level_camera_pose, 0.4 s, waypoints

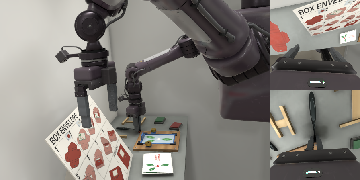R -25 487 1243, 0 100 0, 50 0 86, 9. L -99 200 624, 1 100 0, 43 0 90, 110. Base. Camera 511, -2 23 97, 100 8 0
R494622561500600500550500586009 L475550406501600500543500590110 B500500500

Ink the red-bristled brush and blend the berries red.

R498609561499600500531500595000
